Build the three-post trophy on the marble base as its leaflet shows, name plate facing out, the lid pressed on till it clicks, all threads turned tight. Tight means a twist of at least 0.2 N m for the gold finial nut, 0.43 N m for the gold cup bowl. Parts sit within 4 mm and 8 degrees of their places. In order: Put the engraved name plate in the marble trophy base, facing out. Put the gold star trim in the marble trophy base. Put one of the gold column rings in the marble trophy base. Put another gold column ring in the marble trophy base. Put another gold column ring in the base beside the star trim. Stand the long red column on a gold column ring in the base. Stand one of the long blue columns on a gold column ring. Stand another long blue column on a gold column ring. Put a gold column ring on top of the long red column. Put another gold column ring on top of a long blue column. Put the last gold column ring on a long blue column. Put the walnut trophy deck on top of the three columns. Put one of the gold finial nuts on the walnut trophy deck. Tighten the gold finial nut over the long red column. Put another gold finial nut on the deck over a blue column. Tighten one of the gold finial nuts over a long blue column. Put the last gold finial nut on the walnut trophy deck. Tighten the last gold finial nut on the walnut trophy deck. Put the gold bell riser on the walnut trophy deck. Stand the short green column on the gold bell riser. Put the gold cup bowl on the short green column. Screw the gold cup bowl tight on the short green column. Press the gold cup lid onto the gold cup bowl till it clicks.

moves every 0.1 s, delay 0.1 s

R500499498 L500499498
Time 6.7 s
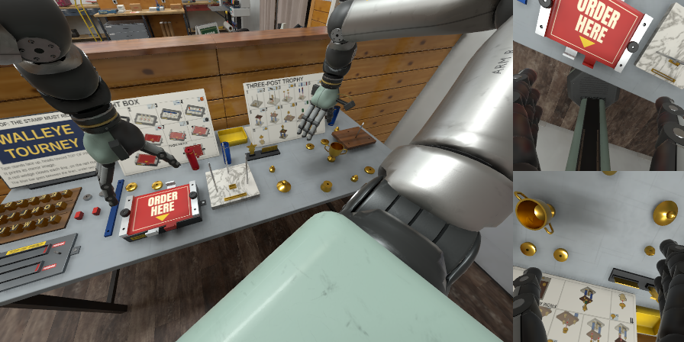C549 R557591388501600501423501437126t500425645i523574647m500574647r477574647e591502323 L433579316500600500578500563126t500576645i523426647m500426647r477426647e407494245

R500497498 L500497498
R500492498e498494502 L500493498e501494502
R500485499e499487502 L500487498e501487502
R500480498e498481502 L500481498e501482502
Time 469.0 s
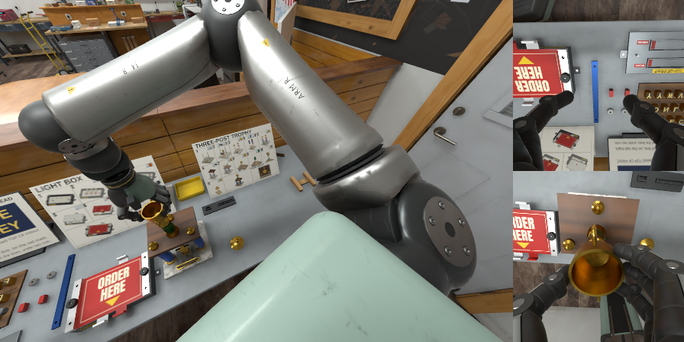C549 R426611312500600503584498555052t500463645i523525647m500532647r477521647e493514332 L331631242500600500406500466055t500537645i523398629m500464647r477397629e368538181

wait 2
R501499499500524500500t500515497i500489496m500491498r500494498
R501499498500549500500e494505498
R501499498500557500500e495502497
R500499499500556500500e495500496
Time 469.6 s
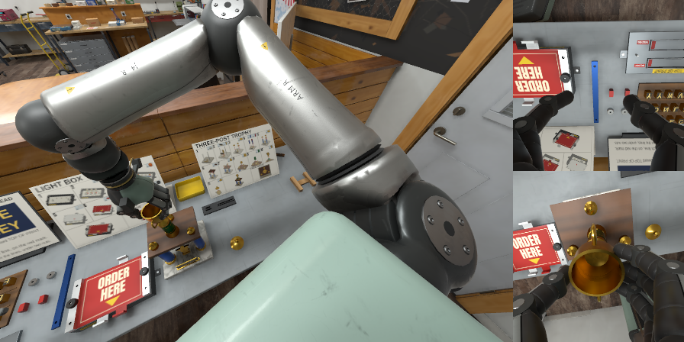C549 R426611312501600503598498521051t500463645i523525647m500532646r477521647e492515332 L331631242500600500406500466055t500537644i523398629m500464647r477397629e368538181

R500499499500557500500e496500496
R501499499500557500500e496501497
R501499499500557499500e497503499
R501499500500558499500e497504500
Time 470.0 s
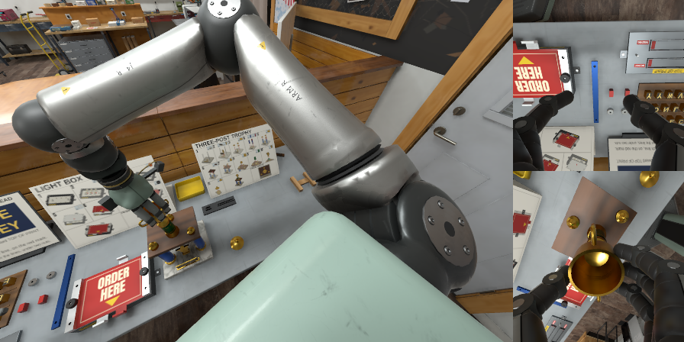C549 R425611312502600501572499431051t500463645i523525646m500532646r477521646e491515331 L331630242500600500406500466055t500537644i523398629m500464647r477397629e368538181

R501499500500557500500e499504501
R501499500500557500500e500504502
R501499500499557500500e500504503
R501499500499558500500e501503503
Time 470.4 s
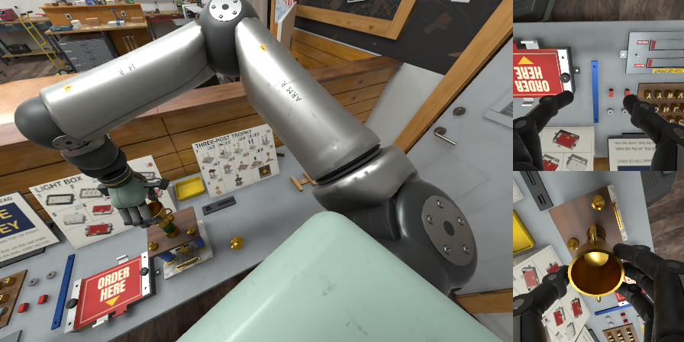C549 R425611312502600499493499400052t500463645i523525646m500532646r477521646e492516333 L331630242500600500406500466055t500537645i523398629m500464647r477397629e368538181

R502499500499557500500
R502499500499558499500e502505504
R502499500499557499500
R502499499500553500500e502508506
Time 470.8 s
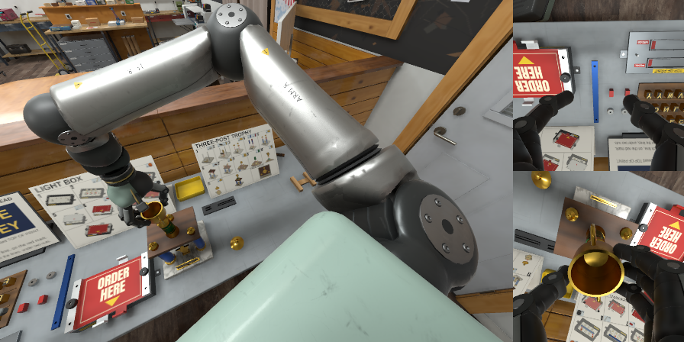C549 R425611312500600497420498441052t500463645i523525646m500532646r477521646e493518334 L331630242500600500406500466055t500537644i523398629m500464647r477397629e368538181

R502499499500534500500
R502499498
hold
R502499498499500501500
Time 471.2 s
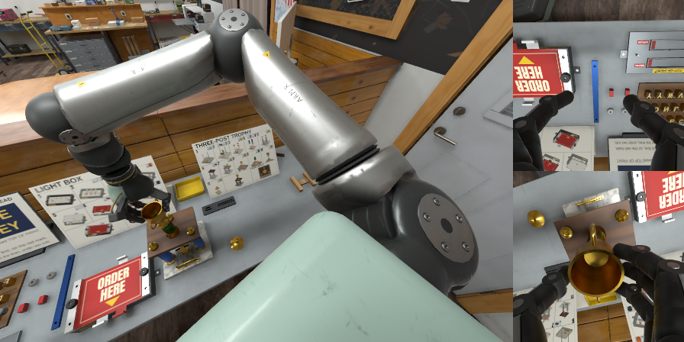C549 R425611313499600498403499478052t500463645i523524646m500532646r477521646e493520335 L331631242500600500406500466055t500537645i523398629m500464647r477397629e368538181

hold
hold
R502499499500500500500
hold
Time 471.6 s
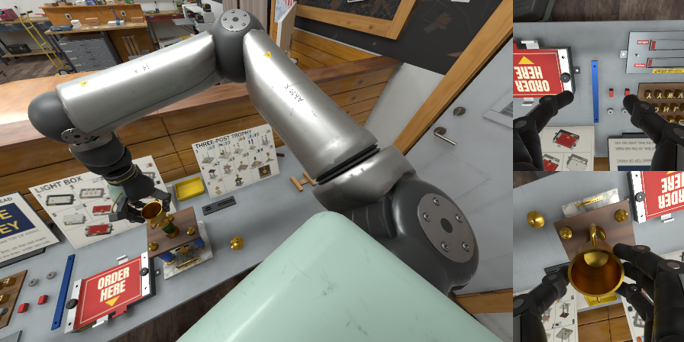C549 R425611313499600497402498478052t500463645i523524646m500532646r477521646e494520336 L331631242500600500406500466055t500537644i523398629m500464647r477397629e368538181

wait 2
Rt500513498i500492498m500493498r500495499
Rt500506499i500496499m500497499r500498499
Rt500499500i500501500m500501500r500501500
hold
Rt500499500i500501500m500501500r500501500
Ri500501500m500501500r500501500
Rt500498500i500502500m500502500r500502500
Rt500494500i500507500m500506500r500508500
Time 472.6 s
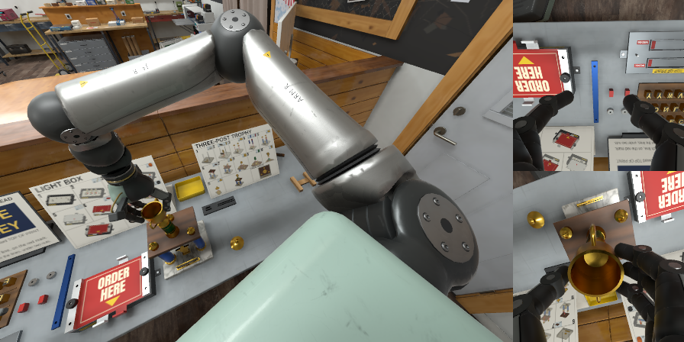C549 R425611313499600497402498478056t500460645i523526647m500534646r477523646e494520336 L331631242500600500406500466055t500537644i523398629m500464647r477397629e368538181

Rt500490500i500514500m500509500r500517500
Rt500488500i500517500m500511500r500521500
Rt500488500i500517500m500512500r500520500
Rt500489500i500514500m500512500r500516500
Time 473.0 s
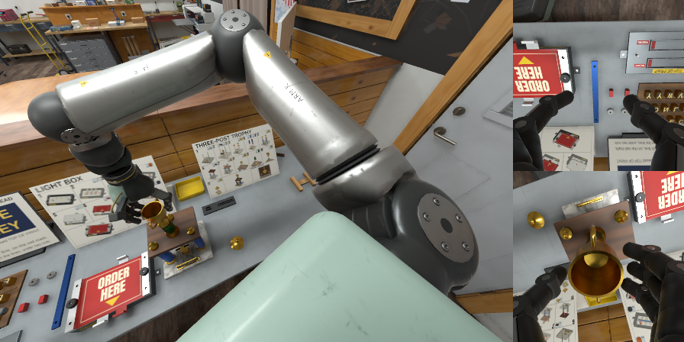C549 R425611313499600497402498478075t500451645i523540647m500543646r477540647e494520336 L331631242500600500406500466055t500537645i523398629m500464647r477397629e368538181

Rt500492500i500510500
Rt500496500
Rt500499500
R502499500t500501500
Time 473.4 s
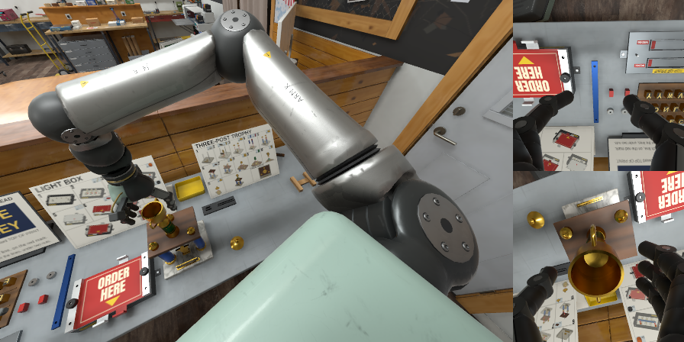C549 R425611313499600497402498478091t500444645i523553647m500553646r477552647e494520336 L331631242500600500406500466055t500537644i523398629m500464647r477397629e368538181

Rt500502500
Rt500502500
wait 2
R502500499
R501502490501494500500e493496492
R500505478503487500500e486489483
R500504469503484500500e484489480
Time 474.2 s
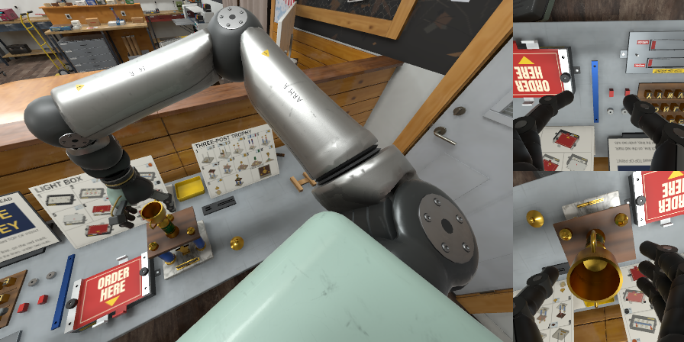C549 R425612310499600498404499472091t500445645i523553647m500553646r477552647e493519335 L331630242500600500406500466055t500537645i523398629m500464647r477397629e368538181

R499501465501484500500
R491500465500483500500
R480499469500483500500
R472499479500484500500
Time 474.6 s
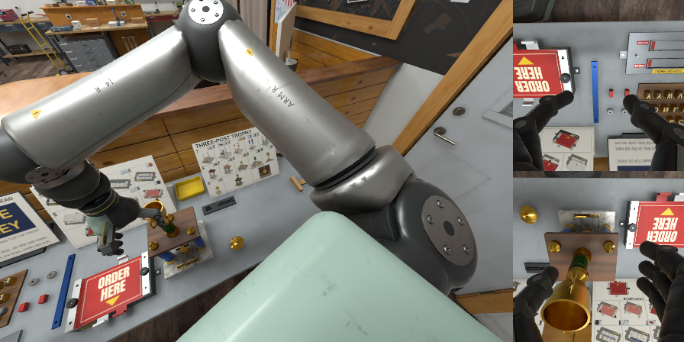C549 R419613294500600500416500445091t500445645i523553647m500553646r477552647e483516323 L331630242500600500406500466055t500537645i523398629m500464647r477397629e368538182

R468499491500484501500
R469499505500484501500
R476499518500484501500t500502500
R487499528500483501500
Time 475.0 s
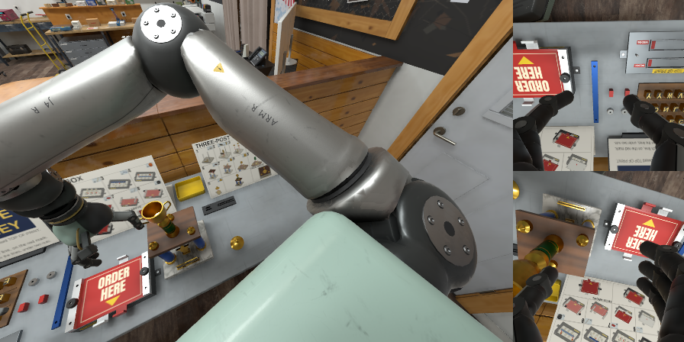C548 R406613296500600500432500427091t500445645i523553647m500553646r477552647e476517314 L331631242500600500406500466055t500537645i523398629m500464647r477397629e368538182

R500500534500483501500
R515500535500483500500
R528499531500484500500
R539499522500484501500
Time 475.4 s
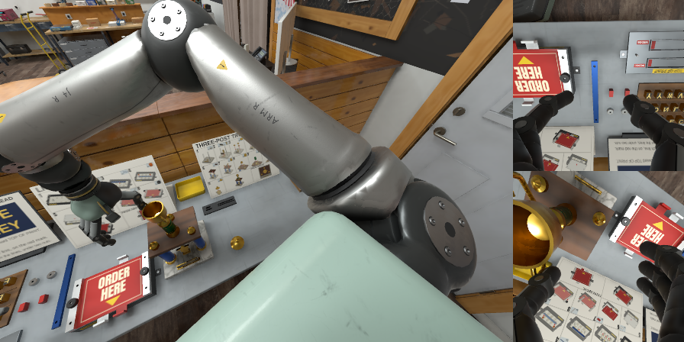C549 R409613308500600500450500413088t500447645i523553647m500553646r477552647e479516318 L331631242500600500406500466055t500537645i523398629m500464647r477397629e368538182

R547499511500484501500t500498500
R549499497500484500500t500497500
R546499484500484499500e523487512
R538499471500484499500e513488503
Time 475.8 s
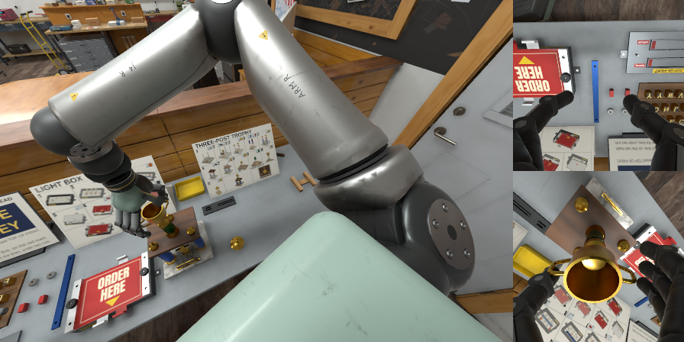C549 R430613308499600500476500403090t500445645i523553647m500553646r477552647e495509330 L331630242500600500406500466055t500537645i523398629m500464647r477397629e368538181

R528499463500484500500e504492496
R514500459500484500500
R501499460500484499500
R488499468499484499500t500502500
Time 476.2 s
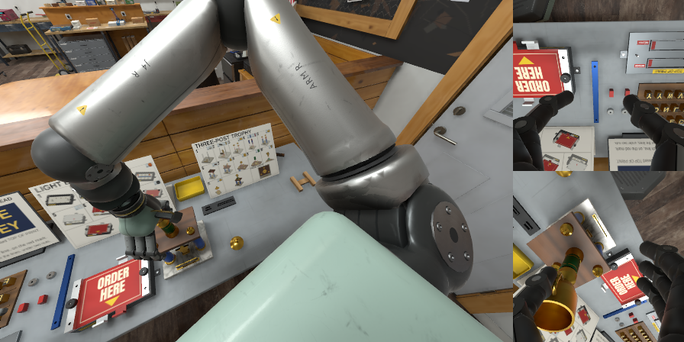C549 R436613294499600501498501400093t500443645i523553647m500553646r477552647e495506328 L331630242500600500406500466055t500537644i523398629m500464647r477397629e367538181

R478500476499483500500t500503500
R472500490500483500500
R470499504500484501500t500503500
R474499518500484501500e490500489
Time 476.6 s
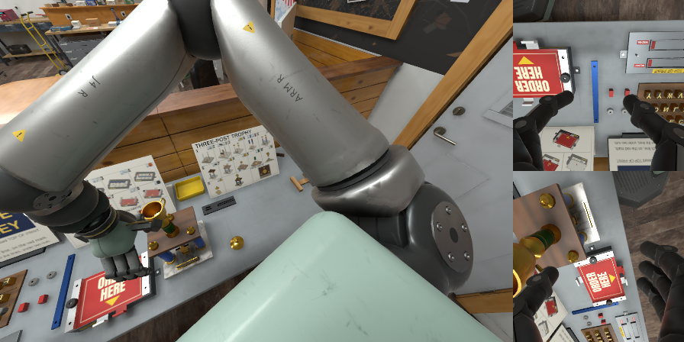C549 R426613287500600500523500403090t500445645i523553647m500553646r477552647e486506319 L331630242500600500406500466055t500537645i523398629m500464647r477397629e368538182

R481500531500483501500e495499494
R493499540500483501500t500499500
R506499544500484500500t500498500
R519499543500484500500
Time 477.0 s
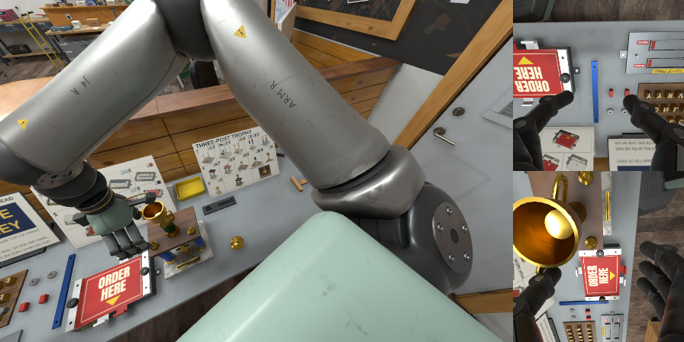C549 R420613301500600500547500412088t500448645i523553647m500553646r477552647e485506318 L331631242500600500406500466055t500537644i523398629m500464647r477397629e368538182

R531499537500484501500t500497500
R541499525500484501500
R547499514501484500500t500497500e530486513
R547499500501484500500e527486507
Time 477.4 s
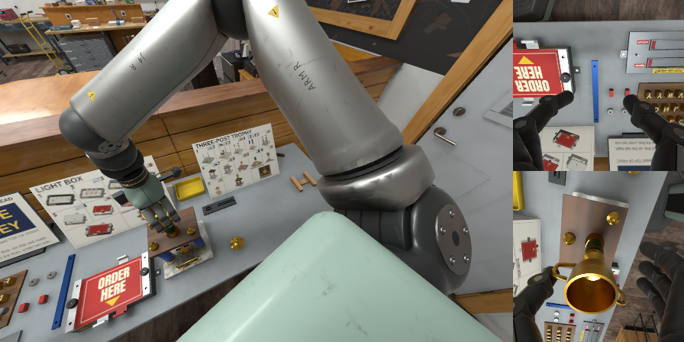C549 R434613314499600500568500426091t500445645i523553647m500553646r477552647e497502326 L331631242500600500406500466055t500537645i523398629m500464647r477397629e368538181

R541499487500484500500e521488504
R531500477500484499500e511491499
R520500469500484499500t500502500e500493493
R505500467500484499500t500503500e489496488
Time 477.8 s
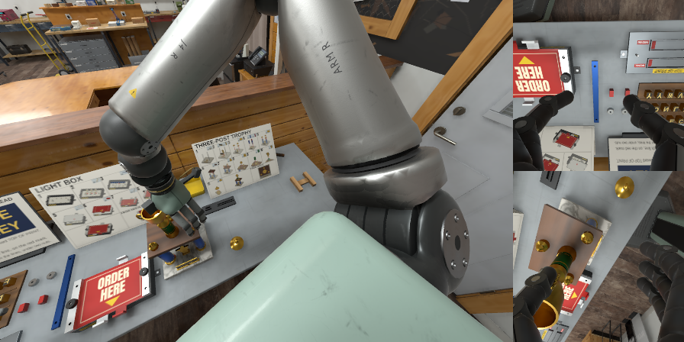C549 R448613308499600500584501445093t500442645i523553647m500553646r477552647e506496328 L331630242500600500406500466055t500537645i523398629m500464647r477397629e367538181

R492499468500484500500t500504500e482498485
R479499476499484500500e477502484
R470499486499483500500t500503500
R466499501500483500500
